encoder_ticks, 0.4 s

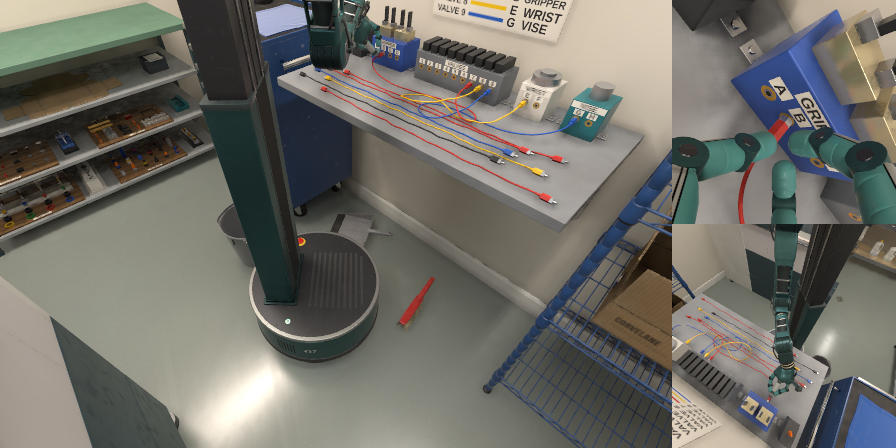R joints -77 9 98 14 -67 80, 230 487 957, 57 50 -65, 81 -44 38, 13, tips 0 -15 149, 11 7 152, -14 8 150. Torso joints 789. Base. Camera 162 -794 1391, -5 69 -72, 100 4 -3
1167,2148,3162,2212,1288,2958,13,0,-15,149,11,7,152,-14,8,150,789,0,0,2048

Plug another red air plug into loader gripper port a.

1217,2091,3253,2375,1168,2699,25,0,-21,153,18,11,152,-17,10,152,789,0,0,2048
